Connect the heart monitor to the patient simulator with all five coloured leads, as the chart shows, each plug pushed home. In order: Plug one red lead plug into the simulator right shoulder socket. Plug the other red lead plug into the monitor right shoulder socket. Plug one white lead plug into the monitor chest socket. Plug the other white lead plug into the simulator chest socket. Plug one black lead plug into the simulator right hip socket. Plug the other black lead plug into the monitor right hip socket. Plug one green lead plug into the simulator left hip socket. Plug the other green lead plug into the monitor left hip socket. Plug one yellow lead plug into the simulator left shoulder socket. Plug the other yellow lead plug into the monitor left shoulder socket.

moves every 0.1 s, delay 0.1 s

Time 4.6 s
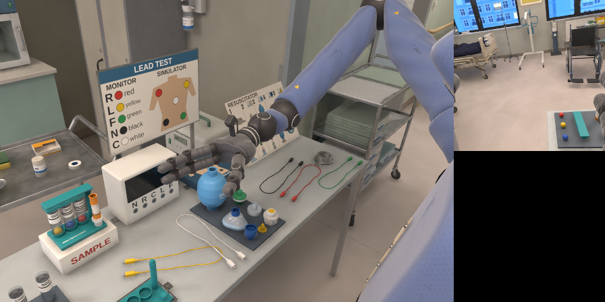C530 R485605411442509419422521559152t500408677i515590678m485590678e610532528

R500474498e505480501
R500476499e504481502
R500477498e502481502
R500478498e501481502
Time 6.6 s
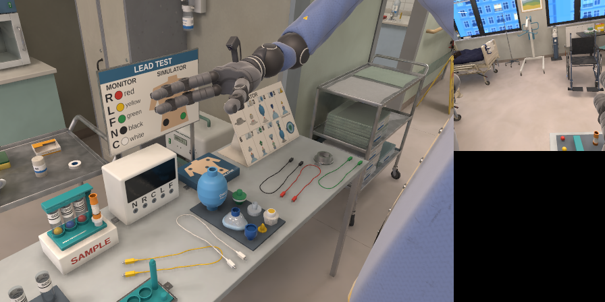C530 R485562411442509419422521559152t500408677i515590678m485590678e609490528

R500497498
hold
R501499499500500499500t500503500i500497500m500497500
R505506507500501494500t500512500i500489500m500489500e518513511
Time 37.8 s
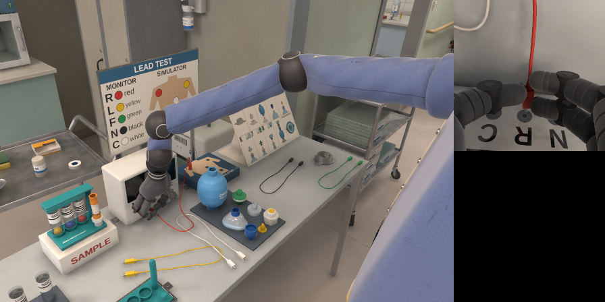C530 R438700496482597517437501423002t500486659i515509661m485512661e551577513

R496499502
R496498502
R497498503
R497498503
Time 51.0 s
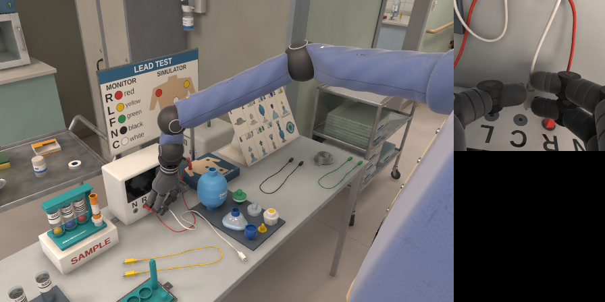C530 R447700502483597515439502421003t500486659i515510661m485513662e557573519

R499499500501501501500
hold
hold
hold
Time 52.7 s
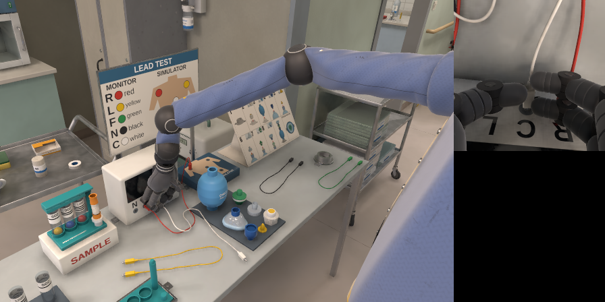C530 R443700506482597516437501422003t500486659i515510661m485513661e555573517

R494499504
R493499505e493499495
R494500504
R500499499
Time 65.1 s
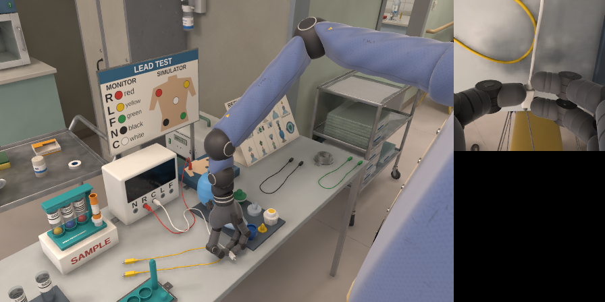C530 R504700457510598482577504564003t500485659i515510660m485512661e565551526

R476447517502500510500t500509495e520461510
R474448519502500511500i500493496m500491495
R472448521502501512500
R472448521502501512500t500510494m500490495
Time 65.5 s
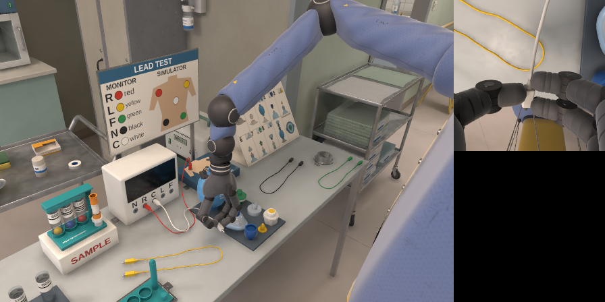C530 R494680464496599485576512564003t500485659i515510660m485512661e572538528

R473448520502500512500
R473449520503500512500t500511493i500492495m500489494e525473507
R472449521503501512500e524476506
R472448520502501512500t500512493i500491495m500488494e524478505
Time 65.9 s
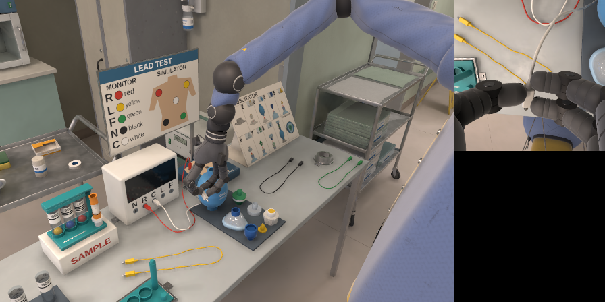C530 R482658474479597489573523564003t500485659i515510660m485512661e583526532

R473449520502500512500e524481505
R473449521503500512500t500513492m500487493e523484505
R474451526503501513500t500514491i500490494e525488506
R476455532504501513500e526490506
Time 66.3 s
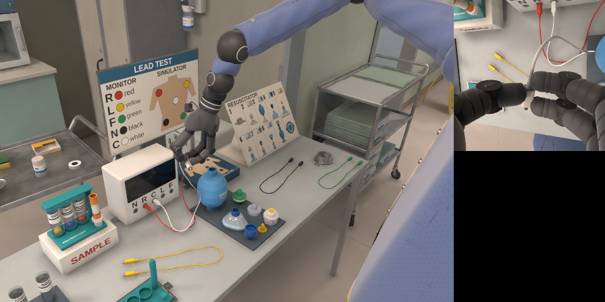C530 R470636484462592493569533564003t500486659i515510660m485512661e592516533

R480463541506501513500t500515491i500489494m500486492e528495508
R486473548507501512500e529503510
R493486555508502511500e530508511
R499497558509502509500t500516489i500488492m500484491e531513512
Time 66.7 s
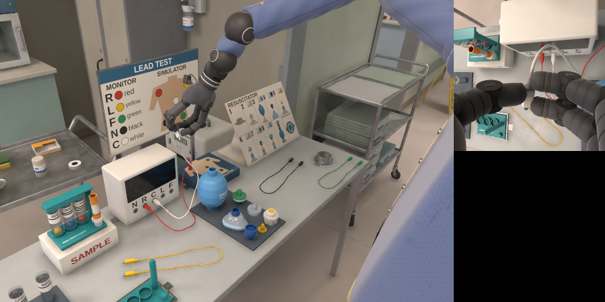C530 R462622504446584501563539567003t500486659i515510660m485512661e604513536

R503505559509502508500e527517511
R507512558509502507500e527519511
R510518556510503506500t500518489i500486492e524521510
R511523553512503506500t500518488m500483490e520523509
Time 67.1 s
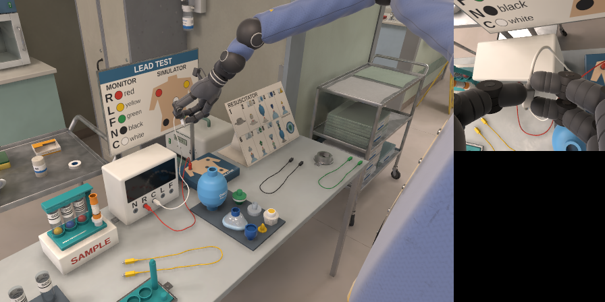C530 R464625530438577513561537570003t500486659i515510660m485512662e616518540

R513531549514504506500e516528509
R515538544515505505500e512529508
R518545536516505504500
R519550530517505503500
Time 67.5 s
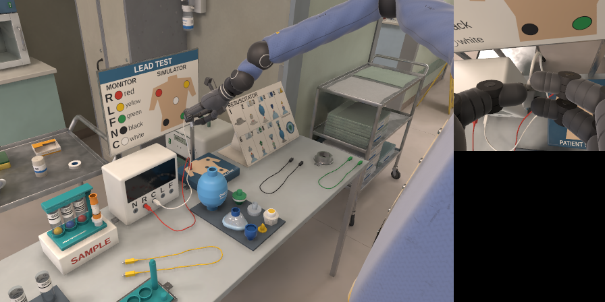C530 R471642554435567534563524573003t500486659i515510661m485513662e623530544

R520554523517506503500
R520557518518506503500e491541503
R521559515518506502500e483538500
R520558514518506503500e475539498
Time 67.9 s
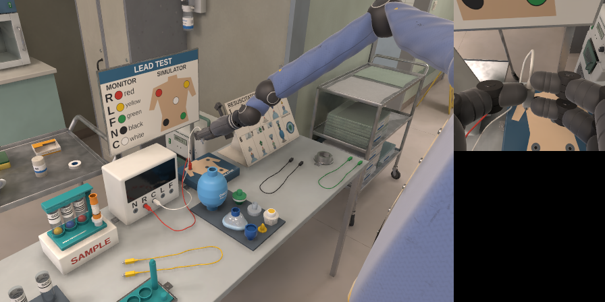C530 R479662563436557552568510573003t500486659i515510661m485512662e622542545

R513554514518506505500
R508550514518505507500
R502544511516503508500e452547487
R497532509514501509500e468553487
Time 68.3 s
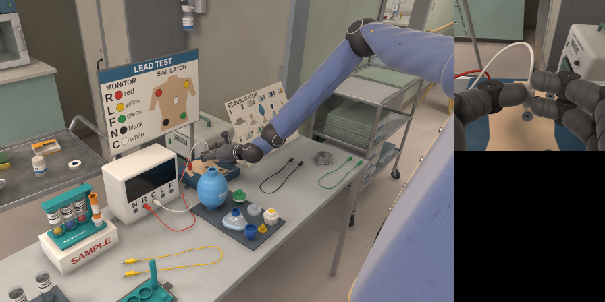C530 R483686572437535570573496568002t500486659i515510661m485512662e604562542

R497519504509500507500e483545491
hold
hold
hold
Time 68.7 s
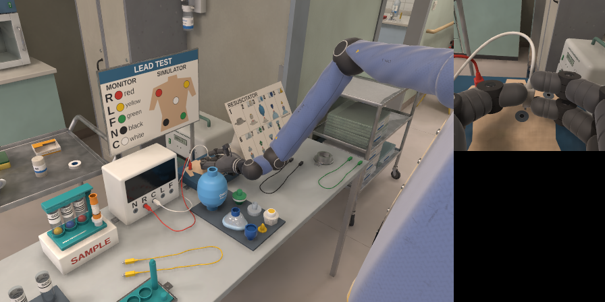C530 R483691574436526572574495568002t500486659i515510661m485512662e600572540

R499500498501500501500
hold
hold
R500501499501500500500
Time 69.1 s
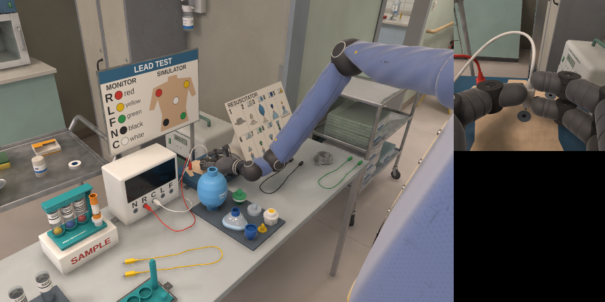C530 R482691573435525572574495568003t500486659i515510661m485513662e599572539

R500503498
R500504498e501512499
R500504498
R500504498
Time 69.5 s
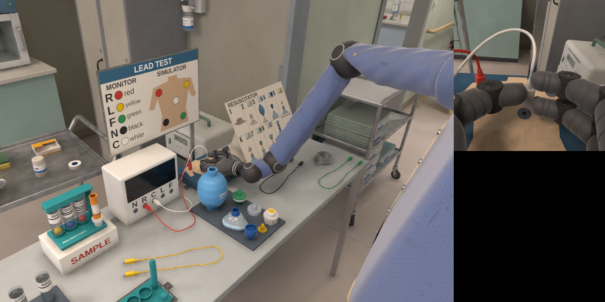C530 R482693573435524572574495568003t500486659i515510661m485513662e598574539

R500503499501500500500
R500503499
R500504499
R500506499
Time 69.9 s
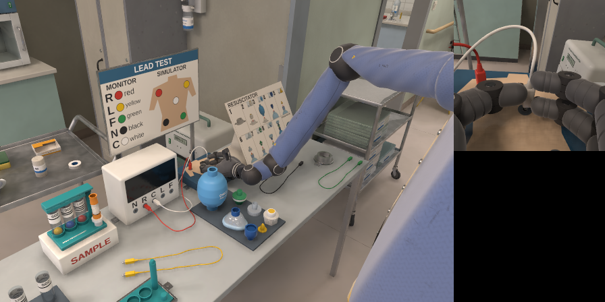C530 R482695573435524573574494567003t500486659i515510661m485513662e597576538

R501507500
R501508500
R501509500
R501509500
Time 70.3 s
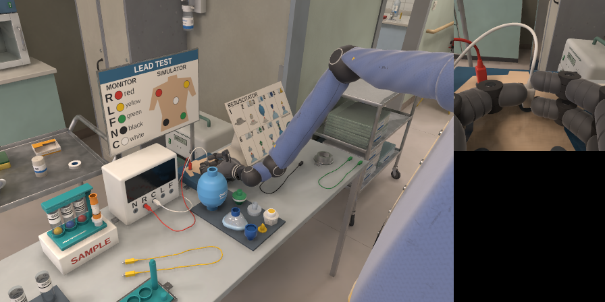C530 R482697573435523572574495567003t500486659i515510661m485513662e596578538

R500499499500500500500
R501499500
hold
hold
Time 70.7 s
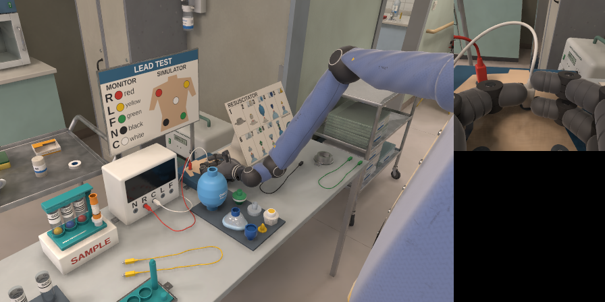C530 R482697573435524572574495568003t500486659i515510661m485513662e597578538

hold
hold
R500498499
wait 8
Rt500516489i500487491m500484490
Rt500507494i500496495m500493494
Rt500496499i500506498m500504497
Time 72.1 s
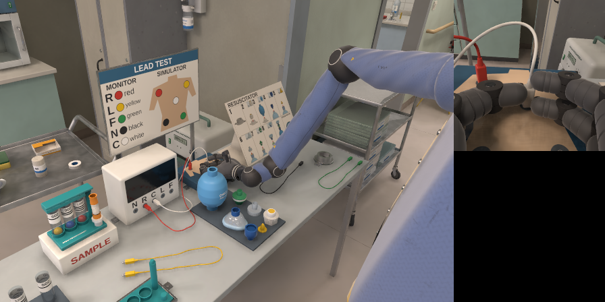C530 R482697573435524572574495568003t500486659i515510661m485513662e597578538

R500498498t500492500i500510499m500507498
Rt500491501i500511500m500508499
Rt500495500i500506501m500506501
Rm500502501
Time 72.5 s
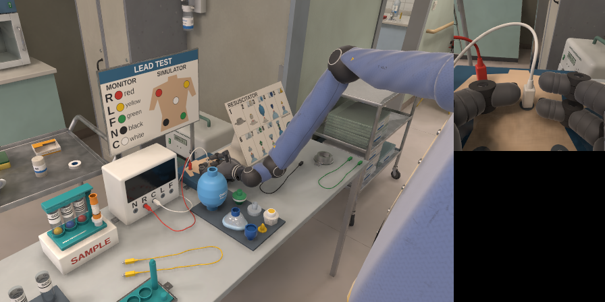C530 R482696573435524572574495567018t500478659i515520660m485519659e596578538

hold
hold
Rt500501500
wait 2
R510492491496501499500
R519486484490502499500t500497500i500502500m500502500
R525482486482506504500e551488516
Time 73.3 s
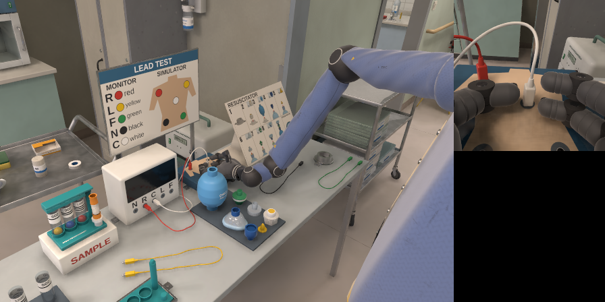C530 R483696571436526572574496567019t500479658i515521660m485520660e599576539

R528482493476509510500e565496515
R529484501473512514500
R528487508470516516500
R527487512469519518500
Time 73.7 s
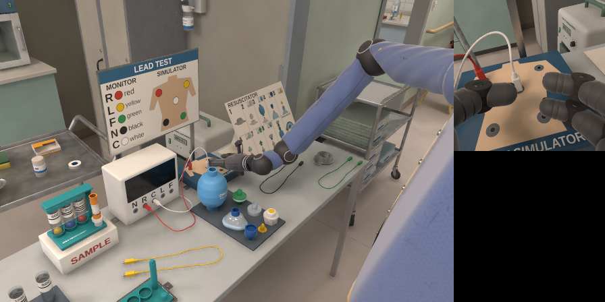C530 R495690568441540570580526554024t500476658i515522660m485522660e624574544

R528487513470520518500
R528488513471521518500e549512496
R528488513472523518500e542507496
R527488512473524517500
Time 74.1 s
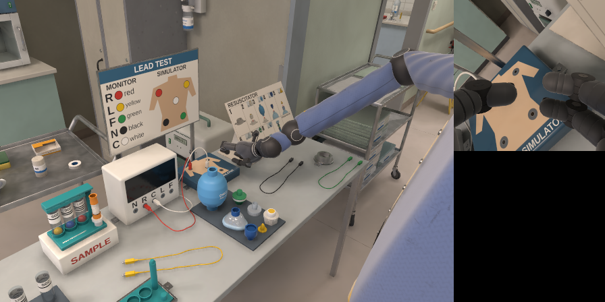C530 R507686573448555566577563509024t500476658i515522660m485522660e651581543

R527490512473526516500
R527492513474527515500
R527493512475528514500
R527495512477530514500e511501498
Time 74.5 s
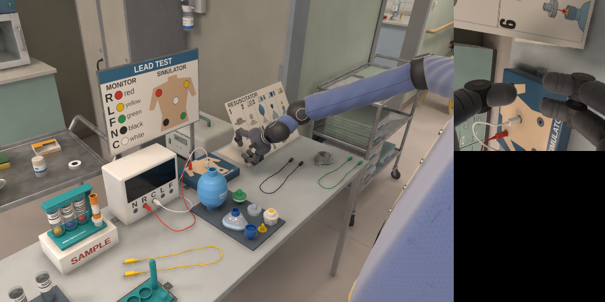C530 R519683578456567560552573456024t500476658i515522660m485522660e664583541

R527496512478531513500
R527498513478532512500
R527500512479533512500
R526502512481534511500
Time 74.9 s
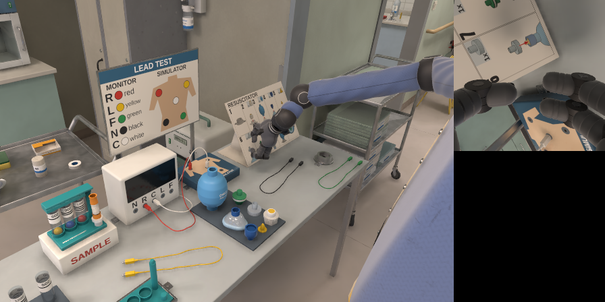C530 R532682584466578553507559419024t500476658i515522660m485522660e669584540

R526503512482535510500
R525504512483535510500e497502500
R525506512484536509500e495501501
R526508512486537508500
